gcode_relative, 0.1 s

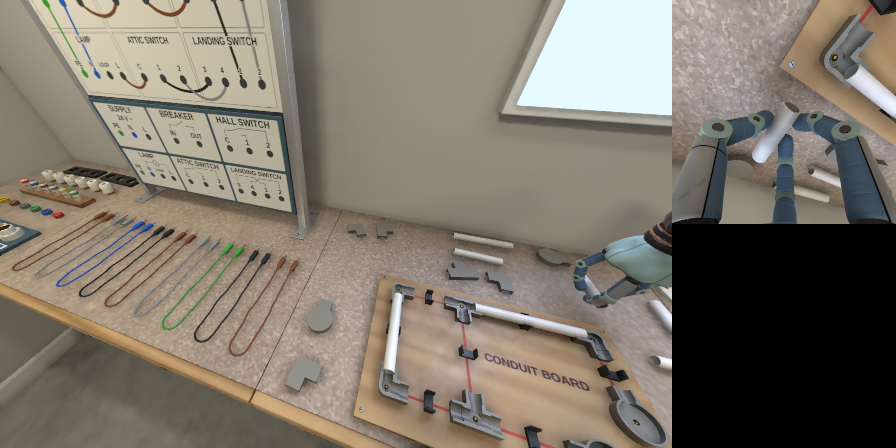R 440 -272 60, 1 7 -100, 7 99 8, 21, tips 0 -21 146, 14 10 145, -14 10 145. Base. Camera 87 224 483, 75 12 -65, 16 -99 0

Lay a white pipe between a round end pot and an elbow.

G91 G1 X-22.5 Y5.7 Z2.9 A3.5 B-0.5 C-0.5 S6.6
